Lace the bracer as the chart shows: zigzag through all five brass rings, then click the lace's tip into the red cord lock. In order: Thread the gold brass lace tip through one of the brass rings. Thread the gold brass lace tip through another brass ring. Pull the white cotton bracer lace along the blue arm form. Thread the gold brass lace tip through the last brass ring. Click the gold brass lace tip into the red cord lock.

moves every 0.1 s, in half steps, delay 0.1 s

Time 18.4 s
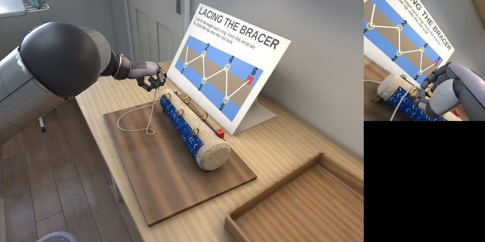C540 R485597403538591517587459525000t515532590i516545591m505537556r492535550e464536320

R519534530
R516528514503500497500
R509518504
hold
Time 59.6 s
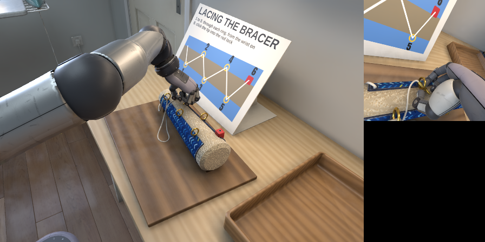C540 R503605394490599512596513476003t515529590i515552592m506537557r492535550e468547322

R491498498511466501500i501491496
R491498498511466501500i502491496
R493498498509466502500
R493496498509468502500
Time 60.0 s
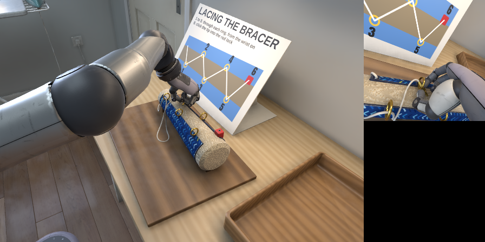C540 R503605394486598515599515497002t515529590i515549592m506537557r492535550e471547314

R492496500509470502500i501492496
R492496500507478502500
hold
hold
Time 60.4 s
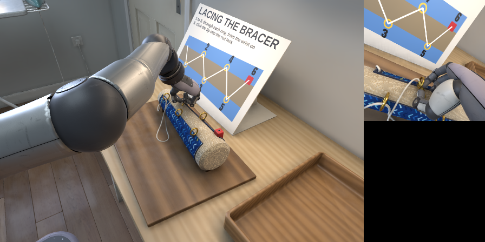C540 R503605393482597516598516513001t515529590i515549592m506537557r492535550e472548309

hold
Rt500503501i501496498m500499506r500499505
Rt499504500i500499499
Rt500504500
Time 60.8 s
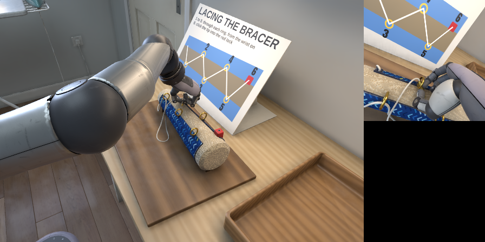C540 R503605393482597517598516514000t515530590i515549592m506536560r492534553e472549308

R494498502t500504500i500499500
Rt500503500i500499499
Rt500503500
Rt500500499i501497498m500500499
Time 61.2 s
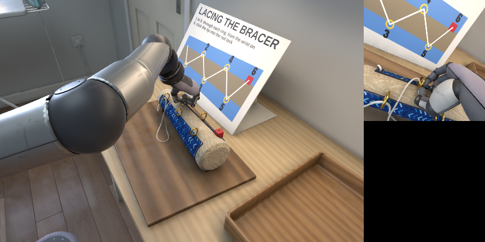C540 R502604393482597517598516514000t515535590i515551592m506536563r492534555e472549308

Rt500501498i501495498m500500497r500500498
hold
Rm500500497r500500497
R498498501m500500497
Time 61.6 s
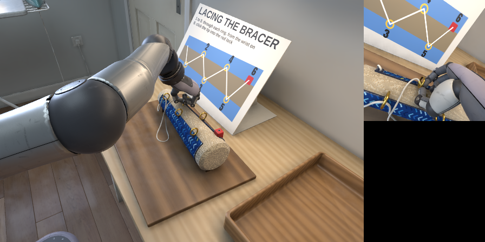C540 R502605393482597517598516514000t515535589i515550592m506536560r492534553e472549308

Rr500500498
Rm500500498r500500498
R500498500m500501498
Rr500501498
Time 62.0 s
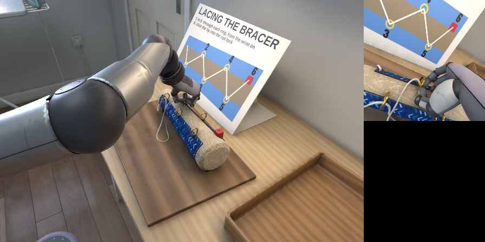C540 R502605393482597517598516514000t514534590i515550591m506537557r492534551e472549308

R501498502t500501500i500498500r500501499
Rr500501500
Rt501502499m500499501
Rr500500501
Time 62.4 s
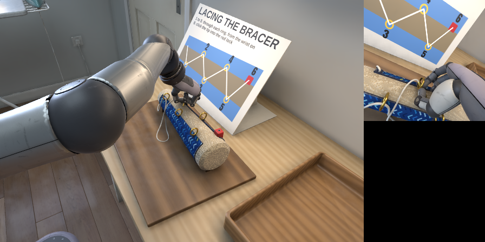C540 R503605393482597517598516514000t514533590i515549592m506537556r492535550e472549309

hold
hold
R499498498
hold
R501498496
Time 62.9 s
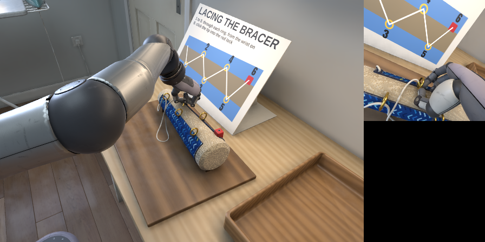C540 R503605393482597517598516514000t515533590i515549592m506536557r492535551e472549308

R501498496
R503498495
R503498495t500502499
R505496496
